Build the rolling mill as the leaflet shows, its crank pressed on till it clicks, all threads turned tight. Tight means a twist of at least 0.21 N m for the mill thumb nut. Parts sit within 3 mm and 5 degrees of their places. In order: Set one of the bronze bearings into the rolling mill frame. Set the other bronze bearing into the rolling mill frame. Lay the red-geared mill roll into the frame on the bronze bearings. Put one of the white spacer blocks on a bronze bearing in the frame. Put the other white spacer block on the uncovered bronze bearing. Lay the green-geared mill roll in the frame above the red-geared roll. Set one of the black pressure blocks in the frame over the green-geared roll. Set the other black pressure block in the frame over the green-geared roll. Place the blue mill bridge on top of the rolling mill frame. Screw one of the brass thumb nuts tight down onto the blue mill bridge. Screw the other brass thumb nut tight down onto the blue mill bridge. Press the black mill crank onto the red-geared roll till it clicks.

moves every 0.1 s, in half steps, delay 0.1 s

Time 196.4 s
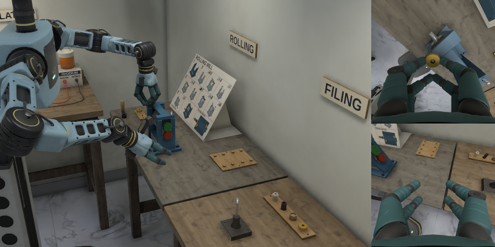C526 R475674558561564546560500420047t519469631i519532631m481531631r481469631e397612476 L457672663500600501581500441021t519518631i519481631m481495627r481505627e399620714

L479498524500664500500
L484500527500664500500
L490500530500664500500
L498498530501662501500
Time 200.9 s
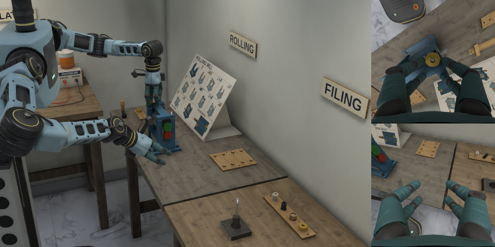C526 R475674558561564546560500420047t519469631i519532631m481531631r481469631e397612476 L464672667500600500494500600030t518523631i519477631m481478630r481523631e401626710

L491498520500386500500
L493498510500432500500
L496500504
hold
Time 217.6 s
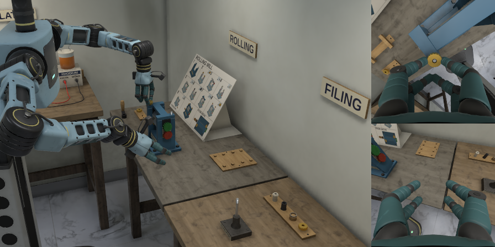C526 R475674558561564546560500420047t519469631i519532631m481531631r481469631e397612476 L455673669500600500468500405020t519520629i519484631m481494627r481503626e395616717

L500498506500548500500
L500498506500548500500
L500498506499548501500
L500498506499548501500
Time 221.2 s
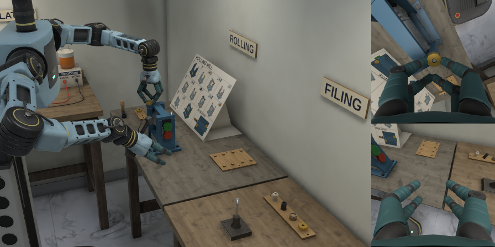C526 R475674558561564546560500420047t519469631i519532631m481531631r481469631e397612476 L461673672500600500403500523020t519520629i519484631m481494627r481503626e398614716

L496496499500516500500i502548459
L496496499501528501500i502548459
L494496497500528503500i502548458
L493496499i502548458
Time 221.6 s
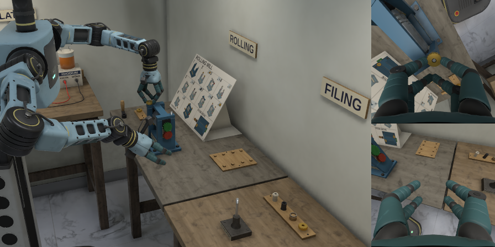C526 R475674558561564546560500420047t519469631i519532631m481531631r481469631e397612476 L461673672500600500405500533020t519520629i519484631m481494627r481503626e398614716

Li502548458
Li502548458
Li502549458
Lt499471485i502549458
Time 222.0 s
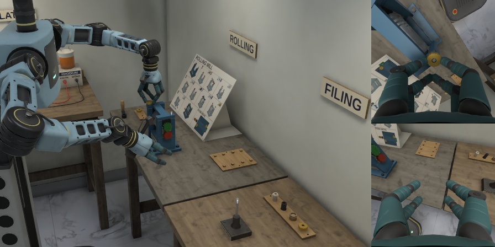C526 R475674558561564546560500420047t519469631i519532631m481531631r481469631e397611476 L462673672500600500407500536020t519520629i519484631m481494627r481503626e398614716

L494498500500500500500i502549458
Li502549458
Li502548458
Li502548458
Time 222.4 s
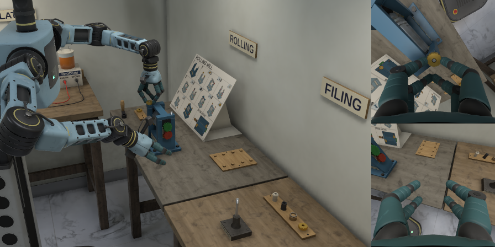C526 R475674558561564546560500420047t519469631i519532631m481531631r481469631e397611476 L462673672500600500406500535020t519520629i519484631m481494627r481503626e398614716

Lt499474488i502544466m500531476r500470476
Lt500489496i501522490m500514492r500486492
Lt500501500i500499500m500499500r500501500
Lt500503500i500497500m500496500r500504500
Lt500505500i500496500m500494500r500506500
Lt500513501i500488499m500482502r500520502
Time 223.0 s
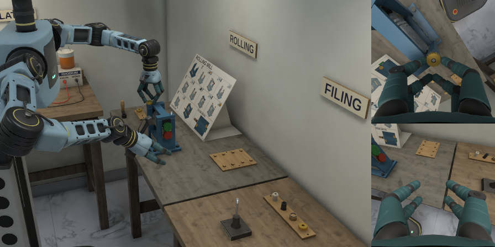C526 R475674558561564546560500420047t519469631i519532631m481531631r481469631e397612476 L461673672500600500406500535026t519522629i519480632m481491627r481506627e398614716

Lt499509501i500487499m500481503r500521503
Lt499504501i500490499m500483503r500519503
Lt499500501i500496500m500490502
Li500501500m500494501r500506501
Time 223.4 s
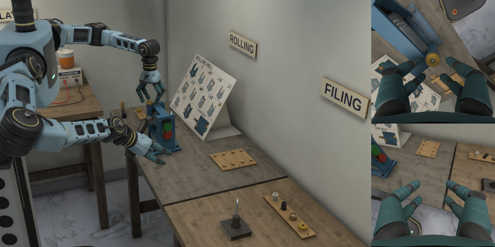C526 R475674558561564546560500420047t519469631i519532631m481531631r481469631e397612476 L461673672500600500407500536046t519531630i519468631m481473630r481526630e399614716

Lm500497501r500503501
Li500501500
hold
L496480501
L493460504500496500500
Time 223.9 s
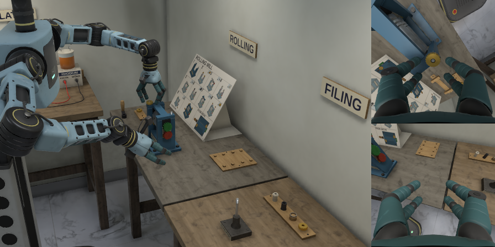C526 R475674558561564546560500420047t519469631i519532631m481531631r481469631e397612476 L461672672500600500407500536045t518531631i519469631m481469631r481531631e398614716

L484448524500480500500
L477450548500462500500
L467472580500442500500
L457494604500428500500
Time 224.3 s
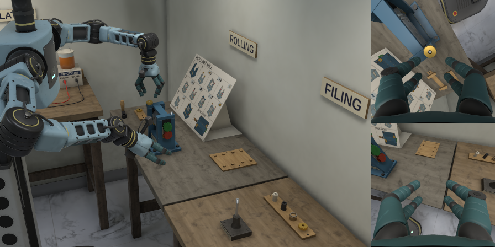C526 R475674558561564546560500420047t519469631i519532631m481531631r481469631e397612476 L459665677500600500402500521045t518531631i519469631m481469631r481531631e394611719

L451518621500418500500
L450532626500414500500
L450542626501414501500
L450548623501414501500
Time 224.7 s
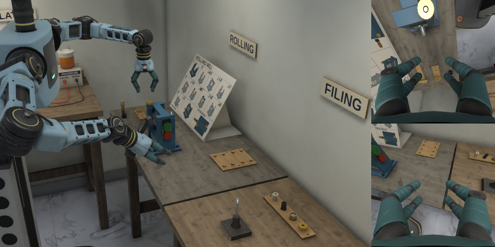C526 R475674558561564546560500420047t519469631i519532631m481531631r481469631e397612476 L451669696500600500403500476045t518531631i519469631m481469631r481531631e380608725

L450554620501414501500
L450558620500412500500
L450564617500412500500
L451568616501414499500
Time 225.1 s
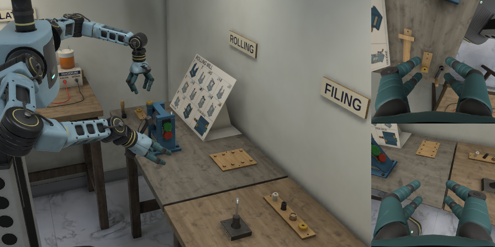C526 R475674558561564546560500420047t519469631i519532631m481531631r481469631e397612476 L444678715500600499424499435045t518531631i519469631m481469631r481531631e371606726

L454576610503414500500
L459580603503416500500
L464580586503424500500
L471576565501434499500
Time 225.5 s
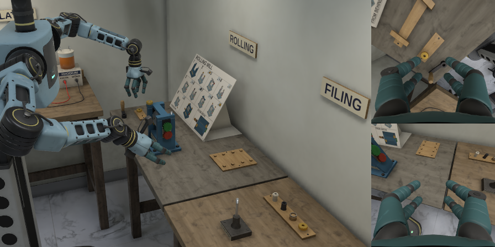C526 R475674558561564546560500420047t519469631i519532631m481531631r481469631e397612476 L438690731499600499461499408045t518531631i519469631m481469631r481531631e367606727

L481568541501452499500
L489560523501468499500
L494544508
hold
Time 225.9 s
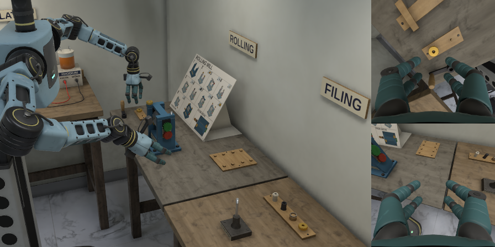C526 R475674558561564546560500420047t519469631i519532631m481531631r481469631e397612476 L436700737500600499482499402045t518531631i519469631m481469631r481531631e369609726

hold
hold
hold
hold
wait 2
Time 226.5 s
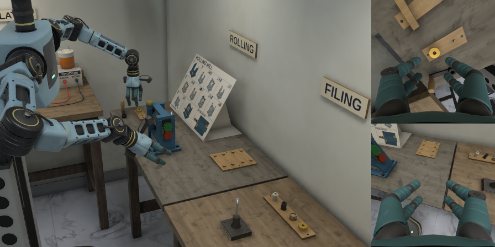C526 R475674558561564546560500420047t519469631i519532631m481531631r481469631e397612476 L436702737500600500483500402045t518531631i519469631m481469631r481531631e369609726

L500498497
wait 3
L500514494
L500530492500498500500
L500544492
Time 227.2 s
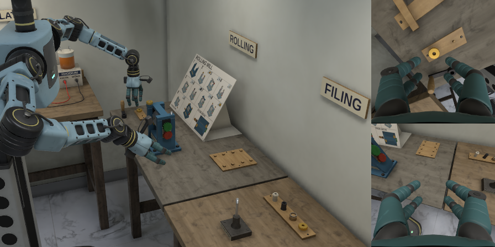C526 R475674558561564546560500420047t519469631i519532631m481531631r481469631e397612476 L436703736500600500483500401045t518531631i519469631m481469631r481531631e370610726

L500546494
L499544496
L497536497
L497524497
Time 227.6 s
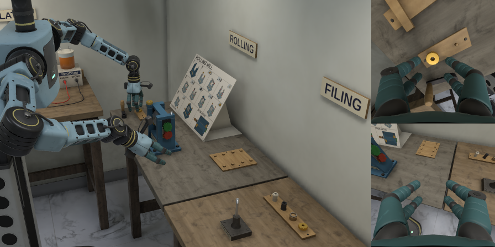C526 R475674558561564546560500420047t519469631i519532631m481531631r481469631e397612476 L436710736500600500483500401045t518531631i519469631m481469631r481531631e373613725

hold
L497504500
hold
hold
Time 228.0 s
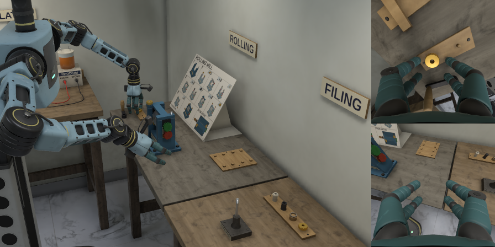C526 R475674558561564546560500420047t519469631i519532631m481531631r481469631e397612476 L436712736500600500483500401045t518531631i519469631m481469631r481531631e373614725

hold
Lt500488500i500512500m500512500r500488500
hold
Lt500488500i500512500m500512500r500488500
Lt500497499i500504499m500504499r500496499
Lt500492497i500512496m500511496r500489496
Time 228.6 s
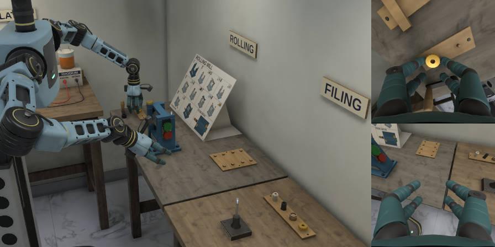C526 R475674558561564546560500420047t519469631i519532631m481531631r481469631e397612476 L436712736500600500483500401025t518520632i519479631m481480631r481519631e373614725

Lt500486494i500521491m500519492r500482492
Lt500483493i500526489m500523490r500478490
Lm500516492
Lt500488496i500519493m500504499r500496499
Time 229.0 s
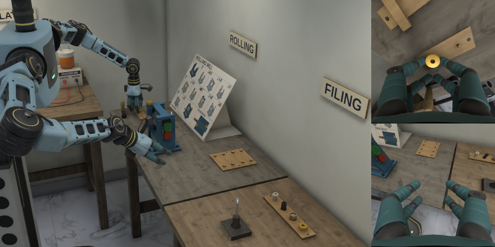C526 R475674558561564546560500420047t519469631i519532631m481531631r481469631e397612476 L436712736500600500484500401022t518518630i519480630m481494626r481506626e373614725

Lt500493499i500512497m500497502r500503502
hold
hold
Li500513496
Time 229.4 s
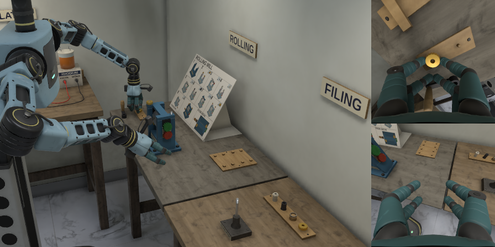C526 R475674558561564546560500420047t519469631i519532631m481531631r481469631e397612476 L436712736500600500484500401023t518519631i519479631m481492627r481508627e373614725

hold
hold
L500476497500496500500
L501452496500490500500
L506430489500470500500
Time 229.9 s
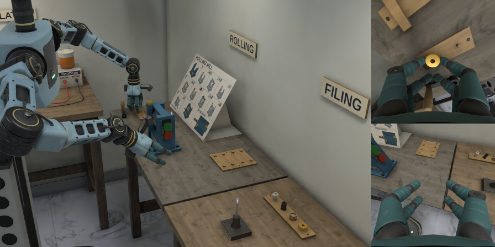C526 R475674558561564546560500420047t519469631i519532631m481531631r481469631e397612476 L436710735500600500485500401023t518519631i519480631m481492628r481509627e372613725

L511420477501448501500
L526412455501420501500t500491497i500514495m500501499r500498499
L540406432500400500500t500490496i500517494m500504498r500496498
L551406413500384500500t500488495i500520492m500506497r500494497
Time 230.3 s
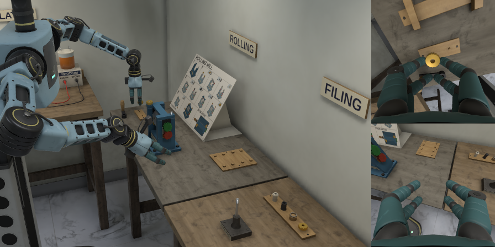C526 R475674558561564546560500420047t519469631i519532631m481531631r481469631e397612476 L440697730500600500520500402023t518518631i519480631m481492627r481508627e370609726

L560408398500376500500t500486495i500522491m500508496r500492497e535498496
L566416390500372500500t500485495i500525490m500509496r500491496e551504492
L568422384500372500500t500484494i500527488m500511495r500489495
L571428381500370500500
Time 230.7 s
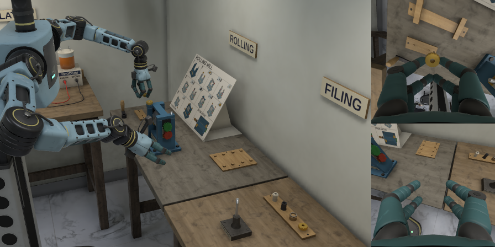C526 R475674558561564546560500420047t519469631i519532631m481531631r481469631e397612476 L450684714500600500576500435021t518518631i519480631m481494626r481506626e376609725

L571434379500370500500
L573438377500370500500
L574442376500370500500
L575446374500370500500
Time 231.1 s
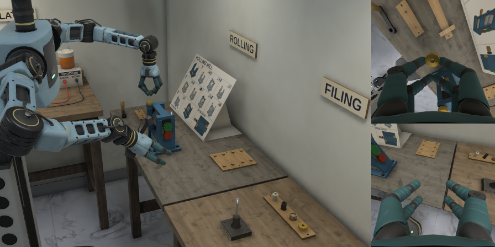C526 R475674558561564546560500420047t519469631i519532631m481531631r481469631e397612476 L461674695499600500600501499021t518518631i519480631m481494627r481506626e389613721

L575450374500370500500
L575452372501370499500e608506430
L575456372501370499500
L577460370501370499500
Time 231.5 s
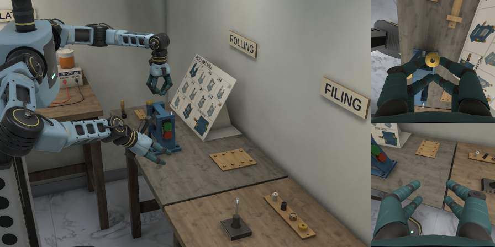C526 R475674558561564546560500420047t519469631i519532631m481531631r481469631e397612476 L473666676499600500577500563021t518518631i519480631m481494627r481506627e406614711

L575466369501370499500
L574474370501372499500
L571482376500378497500
L561498394500392497500
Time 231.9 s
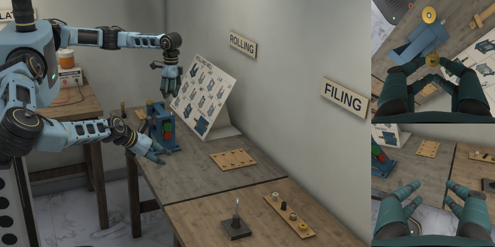C526 R475674558561564546560500420047t519469631i519532631m481531631r481469631e397612476 L486662656499600501520499598021t518518631i519480631m481494627r481506627e421614694

L548512415500410497500
L531526444500434497500
L519534465500454497500
L509528483
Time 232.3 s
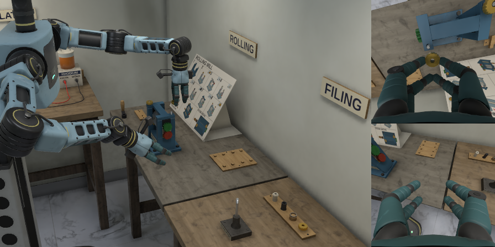C526 R475674558561564546560500420047t519469631i519532631m481531631r481469631e397612476 L492665644499600501478499598021t518518631i519480631m481494627r481506627e426615682

hold
Lt500489496i500520492m500503498r500497498
Lt500494498i500513495m500497501r500503501
L497500503
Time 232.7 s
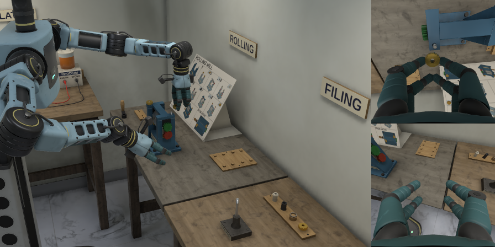C526 R475674558561564546560500420047t519469631i519532631m481531631r481469631e397612476 L493667643500600501473499596022t518518631i519480631m481493627r481507627e427616681

hold
hold
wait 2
L496498504
hold
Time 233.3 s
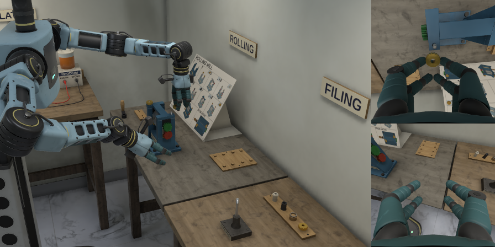C526 R475674558561564546560500420047t519469631i519532631m481531631r481469631e397612476 L493667643500600501473499596022t518519631i519480631m481492628r481508627e427616681

hold
hold
hold
L484500501
L472502500
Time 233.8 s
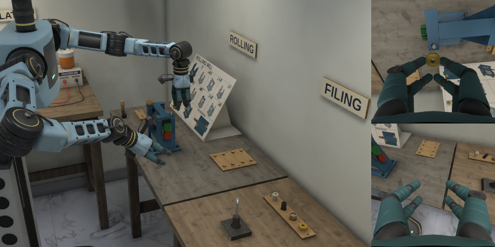C526 R475674558561564546560500420047t519469631i519532631m481531631r481469631e397612476 L493667643500600501473499596022t518519631i519480631m481492628r481508627e426616682

L466506500497498500500
L466508500
L477512500
L486514500500500500500
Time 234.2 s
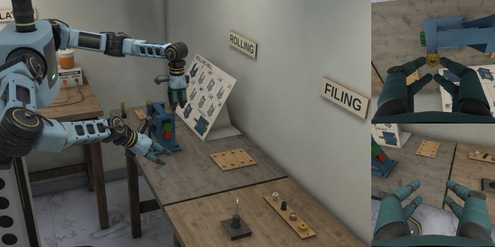C526 R475674558561564546560500420047t519469631i519532631m481531631r481469631e397612476 L488668643500600500473500596022t518519631i519480631m481492628r481508627e424618686

L494518500
L496520501
hold
L497510503t500492497i500514495m500501499r500499499
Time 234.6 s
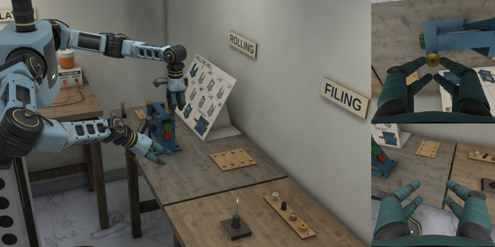C526 R475674558561564546560500420047t519469631i519532631m481531631r481469631e397612476 L488671643500600500473500596023t518519631i519480631m481492628r481508627e424619686

hold
Lt500490497i500517493m500504498r500496498
Lt500489497i500520493m500506498r500494498
Lt500488496i500523491m500508497r500492497
L496500501500508500500t501486495i500527489m500510495r500490495
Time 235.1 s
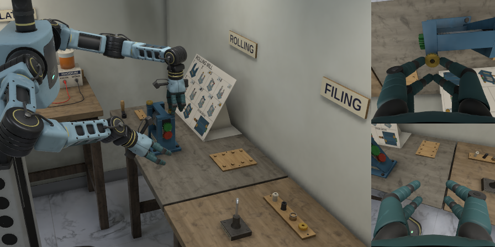C526 R475674558561564546560500420047t519469631i519532631m481531631r481469631e397612476 L488672643500600500473500596022t518517630i519479631m481494627r481506626e424619686

L496500493500546500500t501485494i500528487m500511494r500489494
L494500486500592500500
L493500479500630500500t500485494i500527488
L489500477500648500500
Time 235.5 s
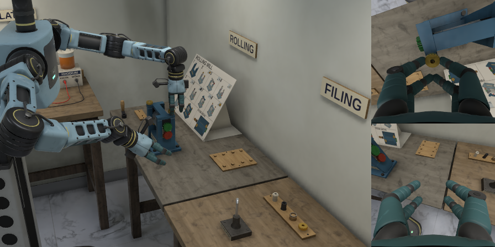C526 R475674558561564546560500420047t519469631i519532631m481531631r481469631e397612476 L488672641500600500508500600021t519517630i519480630m481494626r481506626e424618685

L485498479499654499500
L480500480499656499500
L476500484499658499500
L472500489500658500500
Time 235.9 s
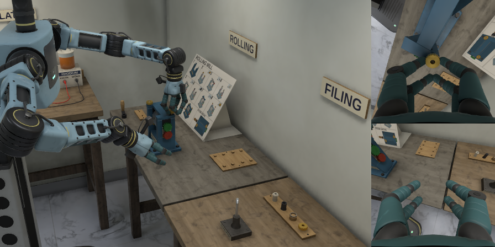C526 R475674558561564546560500420047t519469631i519532631m481531631r481469631e397612476 L486672638500600500578500562021t519518630i519481630m481494626r481506626e425617685

L470500493500658500500
L467500498500656500500
L467500504500656500500
L469500508500658500500
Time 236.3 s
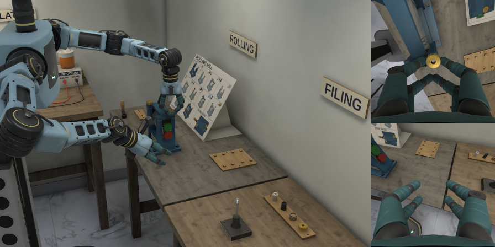C526 R475674558561564546560500420047t519469631i519532631m481531631r481469631e397612476 L482672636501600500599499483021t519519631i519482630m481494626r481506626e424615688

L470500515500658500500
L474500520501658501500
L479500524501656501500
L484500527501656501500
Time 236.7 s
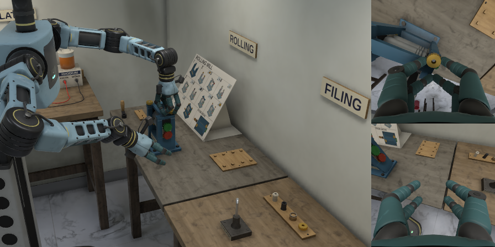C526 R475674558561564546560500420047t519469631i519532631m481531631r481469631e397612476 L479672639501600500553500416021t519519631i519482630m481494626r481506626e422614691

L489500528499656501500
L493500530499658501500
L498500530500658500500
L504500527500658500500
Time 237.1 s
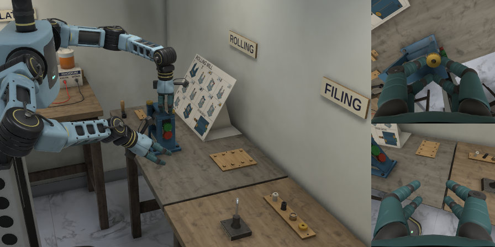C526 R475674558561564546560500420047t519469631i519532631m481531631r481469631e397612476 L478672643500600499473500404021t519519631i519482630m481494626r481506626e421612694

L510500524500656500500
L513500521500656500500
L517500517500658500500
L518500513501658499500
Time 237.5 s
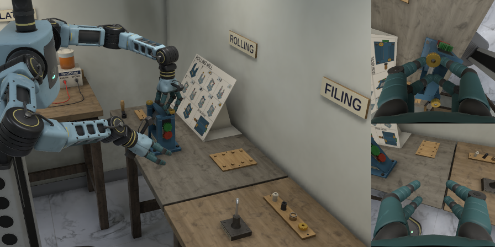C526 R475674558561564546560500420047t519469631i519532631m481531631r481469631e397612476 L481672646500600499411500455021t519519630i519481630m481494626r481506626e421611695

L520500506501658499500
L520500500500650500500
L513500499500612500500
hold
